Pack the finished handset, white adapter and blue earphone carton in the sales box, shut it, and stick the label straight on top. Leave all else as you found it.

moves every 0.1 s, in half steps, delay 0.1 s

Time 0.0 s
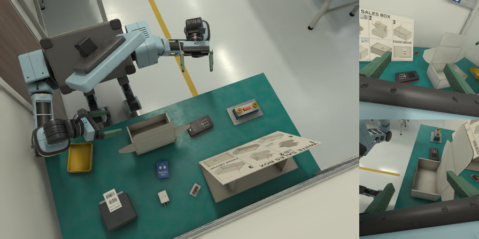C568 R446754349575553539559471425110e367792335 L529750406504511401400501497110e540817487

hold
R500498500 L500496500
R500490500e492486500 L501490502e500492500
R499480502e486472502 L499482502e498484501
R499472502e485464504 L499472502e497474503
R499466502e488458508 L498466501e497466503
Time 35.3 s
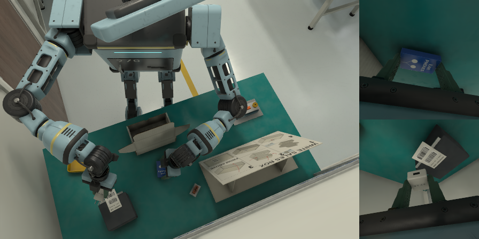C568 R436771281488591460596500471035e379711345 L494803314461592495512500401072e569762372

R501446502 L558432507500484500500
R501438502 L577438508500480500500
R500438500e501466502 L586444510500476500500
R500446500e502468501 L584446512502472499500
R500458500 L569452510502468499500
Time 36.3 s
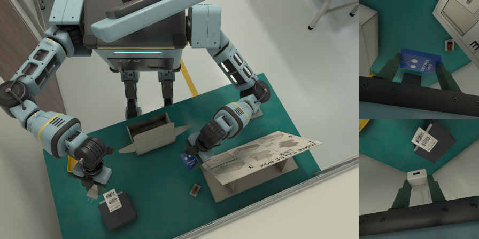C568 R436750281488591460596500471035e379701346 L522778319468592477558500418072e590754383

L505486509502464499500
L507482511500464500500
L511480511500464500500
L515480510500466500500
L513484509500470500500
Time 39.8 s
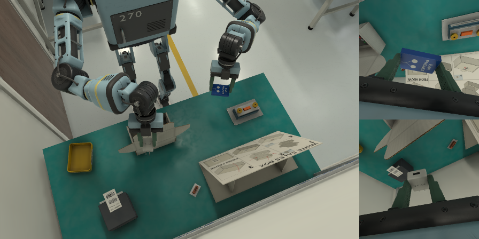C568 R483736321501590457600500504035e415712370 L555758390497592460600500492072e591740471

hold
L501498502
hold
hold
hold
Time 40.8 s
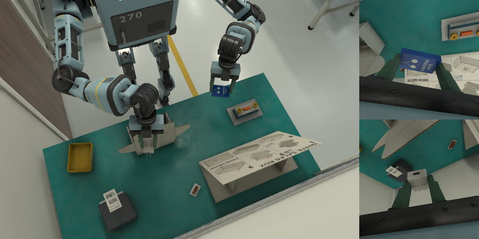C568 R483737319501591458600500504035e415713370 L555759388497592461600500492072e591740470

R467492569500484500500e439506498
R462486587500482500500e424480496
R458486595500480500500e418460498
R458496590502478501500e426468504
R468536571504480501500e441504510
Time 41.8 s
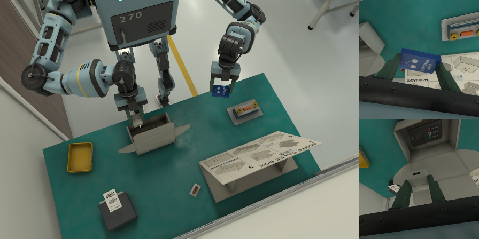C568 R469755350513591460595501532035e386718373 L555759388497592461600500492072e591740470

R500602494499494498500
R501596496500494500500
R501574498500496500500
R499552498500496500500
R500528500
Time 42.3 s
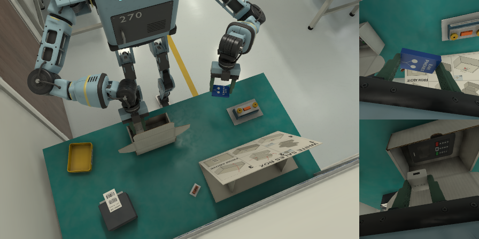C568 R469781349515591461593500537035e384731379 L555759388497592461600500492072e591740470

R500508500
hold
hold
R502520499
R504542501
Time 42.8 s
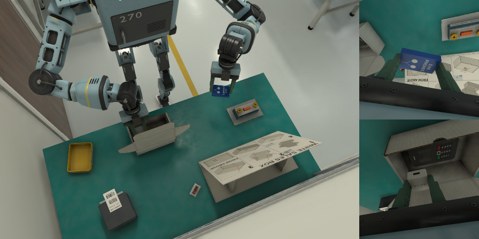C568 R469785349516591461592500538035e384733379 L555758388497592461600500492072e591740470

R504556501
R504558499e508520508 L500500500
R502552499e506516507
R501538498e504514507
R500522500e501508504
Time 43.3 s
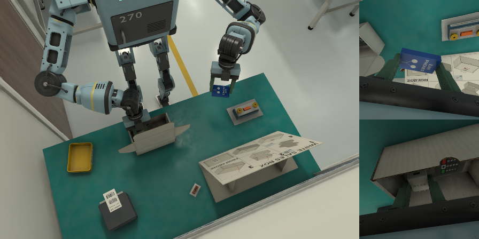C568 R470799349516591461592500538035e386738381 L555759388497592461600500492072e591740470

hold
hold
hold
hold
R500500500500502500511 L479508491500496500500
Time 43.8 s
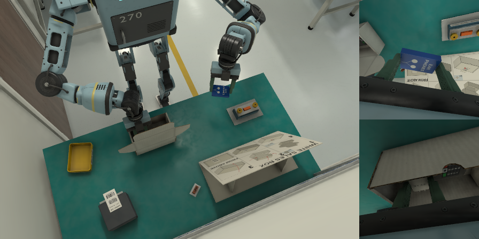C568 R470801349516591461592500538035e386739382 L555759388497592461600500492072e591740470

L455518479500492500500
L431526469500488500500
R499496498 L417530463500484500500
R500472500 L412534460500482500500
R499444502 L410534458500484500500
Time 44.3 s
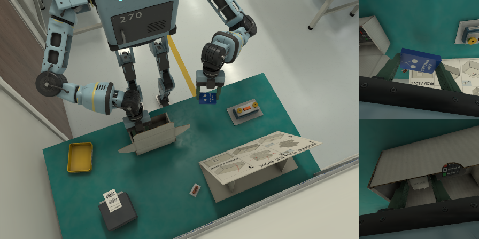C568 R470800349515591461593500537046e387739382 L539765381501592461600500502072e582746460

R495420504 L410534460500484500500
R490410503498496501500 L410534460498482501500
R478430489494486502500 L410534460498482501500
R466462476489476505500e458464499 L408536461500484500500
R456484469486470508500e448466506 L410534458500484500500
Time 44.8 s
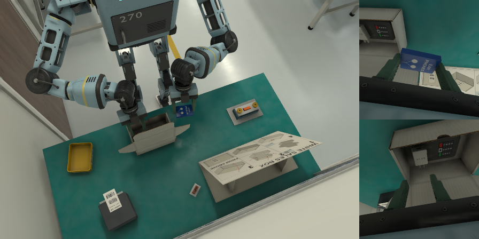C568 R467781347518589459590502544046e382731379 L514775370507592462598500519072e561751444

R453490463483468507500 L410532460498484501500
R453494463483466507500 L413534464498484501500
R453494465483466507500 L420532464500484500500
R453492465483466507500 L436522470500488500500
R456490467485466506500 L457516481498492501500
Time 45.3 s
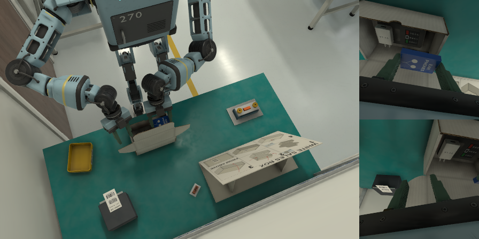C568 R453778337527583451569519570046e364722384 L489784358514592464594500535072e533751433

R460486469485468506500 L479510491
R466482474483468507500 L493502498500500500500
R471478477483466507500
R474476480487466506500 L502500499
R479474485499466502500
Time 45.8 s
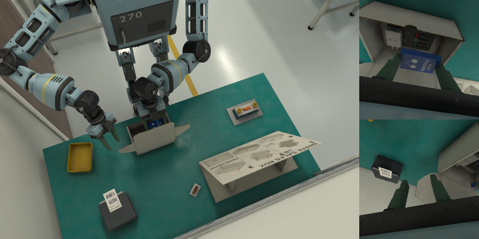C568 R444773330537578450545533583046e355717389 L486785357514592463593500536072e530750432

R483472490511466501500
R488466495516466500500
R493462498516464500500
R498456501516464498500
R501454504516464498500
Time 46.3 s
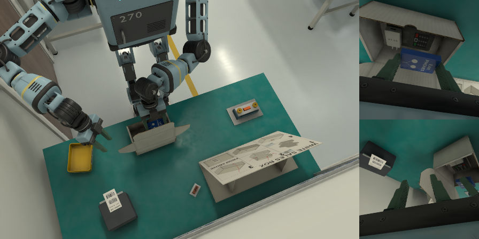C568 R440764328550582472515524596046e352710390 L487785357514592463593500536072e530750432

R504454505516464500500
R504454507516464500500
R504458507516464500500e529486476
R504464505516466498500
R505470503516466498500
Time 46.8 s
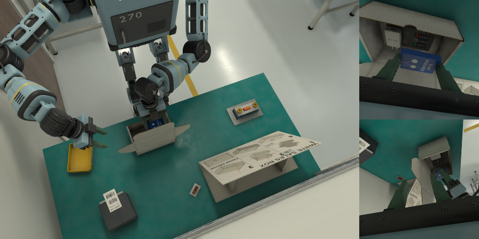C568 R441751329555583506479507598046e359707384 L487785357514592464593500536072e530750432

R506476500516468498500
R517494487513478488500
R526512472513488478500
R525526470511496478500
R520532476506500486500
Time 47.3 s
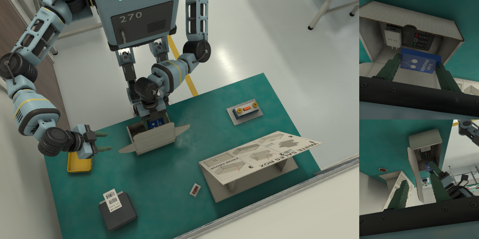C568 R445750326562574525462500593046e369709378 L487785357514592463593500536072e530750432

R511522489502500493500
hold
R500500500
hold
L500504500
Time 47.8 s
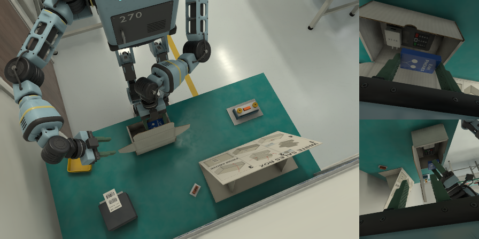C568 R447754323565571527462500593046e374713376 L487785357514592463593500536072e530750432

L502522499e505502503
L506544500500498500500e504508507
L506558498
L503564497
L501556498
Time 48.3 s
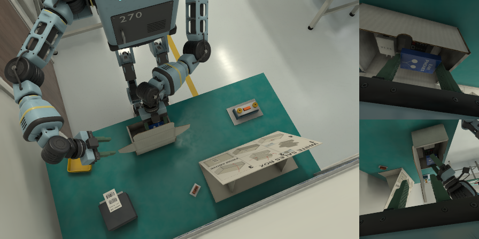C568 R447754323565571527462500593046e374713376 L488796357515592464593500537072e530752434

L500542500
L500522500
hold
L500500500
hold
L500500500500500500513
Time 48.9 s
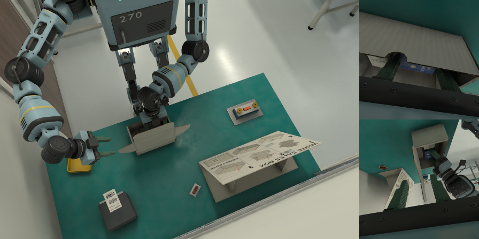C568 R447754323565571527462500593046e374713376 L488803357515592464593500537072e529755436

hold
hold
hold
L500496500
L501474502
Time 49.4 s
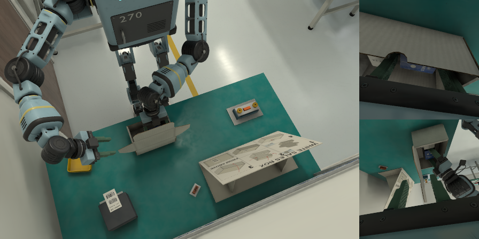C568 R447754323565571527462500593046e374713376 L488803357515592464593500537085e529754436

L501446502
L499420502
L502408506e517476481
L528422511498510501500
L558446513494524502500
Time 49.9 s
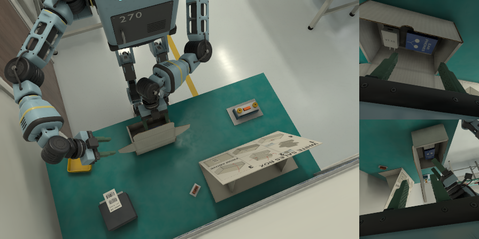C568 R447754323565571527462500593046e374713376 L488784358514592463593500536085e531751433

L581464515493532504500
L589474515491534505500
L589476513491536505500
L580476511492536502500
L564478505490536503500e577484539
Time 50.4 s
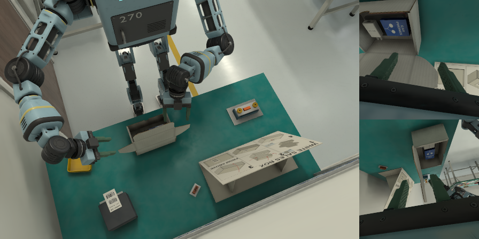C568 R447754323565571527462500593046e374713376 L510775362498589454600505505085e556752441

L546482502491536505500
L537480500491534505500
L533480499491534505500
L533480499490536503500
L531480498490536503500
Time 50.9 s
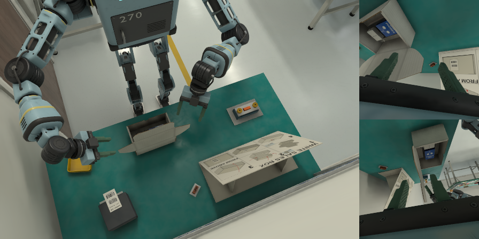C568 R447754323565571527462500593046e374713376 L522770362478584450595508470085e573748451

L528480496491536505500
L524480496493536504500
L519480495492536502500
L513480494490536503500
L511480493491536505500
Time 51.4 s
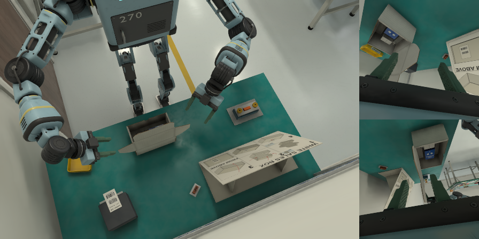C568 R447754323565571527462500593046e374713376 L529764361458579455579507439085e580743454

L505476488491536505500
L496476485490536503500
L489480484490536503500
L485478483490534503500
L483480484490532503500
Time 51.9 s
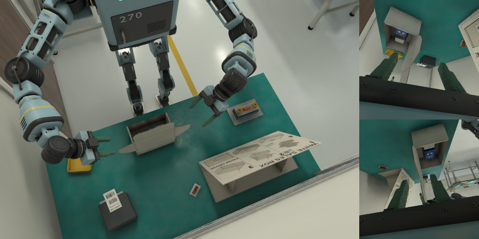C568 R447754323565571527462500593046e374713376 L528758358441573466553503415085e579739449

L486484487493526504500
L492490492497518503500
L495494495498508501500
hold
hold
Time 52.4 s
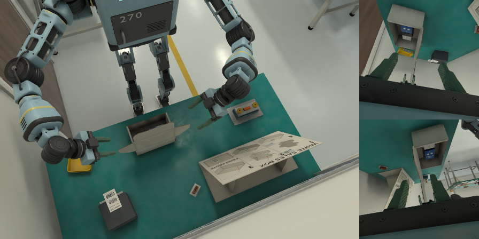C568 R447754323565571527462500593046e374713376 L526755355434571473537500407085e575736443

hold
R516520504500500500494 L484520494500500500460
R534540509 L463538487500502500460
R548554516 L452552482502502499460
R553556519e520520499 L449554479500500500472
R547550518 L454550484
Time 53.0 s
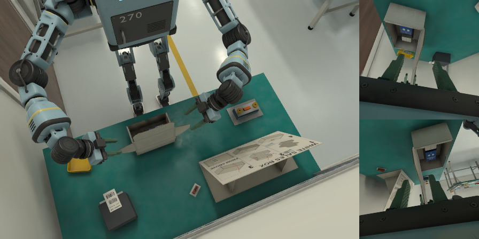C568 R455763326565571527462500593040e378717376 L517763352434571474537500407046e568740440

R533536514 L468536488
R516518506 L484520494
R504504501 L493506498
R500500500
hold
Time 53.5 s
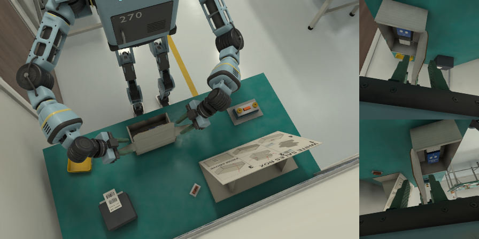C568 R461769328565571527462500593040e380720376 L511770350434570474537500407040e565742438

hold
hold
R501500502500506500497 L501500502500494500497
R501500502500512500500 L501500502500488500500
R499500502500514500497 L499500502500486500497
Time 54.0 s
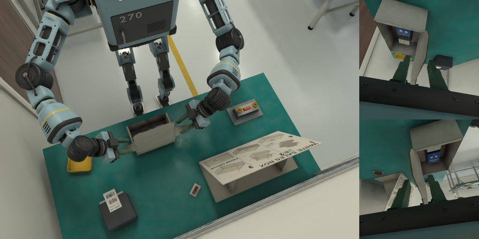C568 R461770329566571525465500594037e380720376 L511770350435571472540500408037e565742439

R499498502500516500500 L499498502500486500500
R499500502500518500497 L499500502500484500497
R499500502500520500500 L499500502500480500500
R499502504500526500497 L497500503500474500497
R498502507500532500500 L495500505500468500500
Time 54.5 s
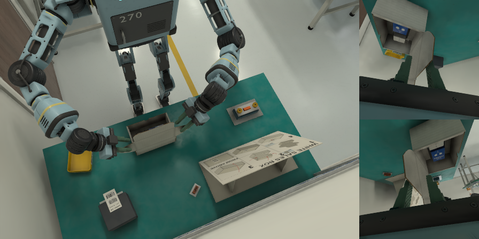C568 R461769329569571513482500598028e373720379 L511770351441571461555500416028e567745443

R498500509500536500497e459484517 L495500505500464500497
R500498508500538500500 L495500505500464500500
R502500506500536500497 L495500504500464500497
R502502506500536500500 L493502504500462500500
R502500506500538500497 L493500504500462500497
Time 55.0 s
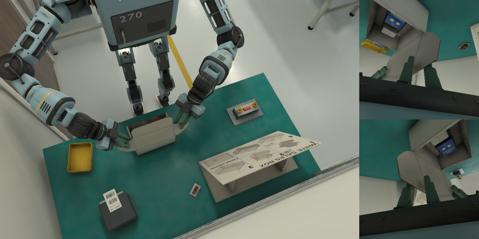C568 R461770331569571489516500599022e363716383 L510770352458571444580500440022e568750448

R500500506500538500500 L493500504501464502500
R502500506500538500497 L493500504499464502497e480518501
R504500505499538498500 L494500502498462501500
R504500505499538498497 L492500502500462500497
R504500505499538498500 L490500503500462500500
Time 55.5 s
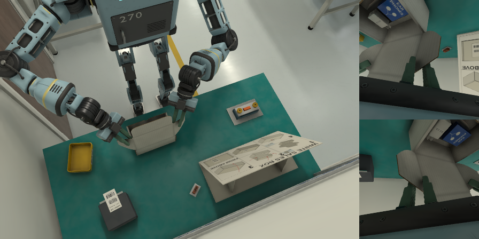C568 R462769333562570465549500587013e359714385 L508770353480570432596500472014e562755450

R505500505498538499497 L492502500498462501497
R505500505498538499500 L492502502498464501500
R504500505497538497497 L492502502498464499497
R504500505497538497500 L490502503496464499500
R504502505495540497497 L490504503496462499497
